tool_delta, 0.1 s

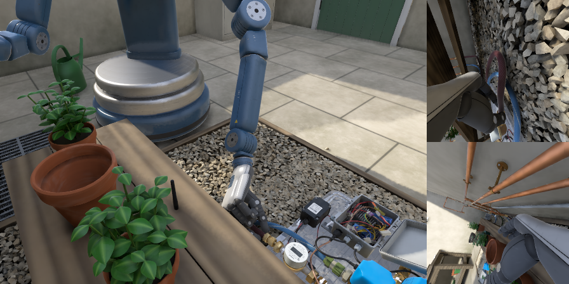R -538 223 523, 99 -1 -12, -11 42 -90, 136, tips 21 -16 175, 30 148 177, 6 149 178, -18 150 173, -40 147 146. L 124 686 490, 59 56 -58, 75 -13 65, 4, tips 22 -50 176, 22 -88 179, 9 -62 104, -15 -57 93, -30 -55 84. Camera 775, -1 59 81, 100 2 0

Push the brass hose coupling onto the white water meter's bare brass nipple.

R500500500500500500500t500500500 L500500499500500500496t502480493i505527490m500501497r500500497l500499497
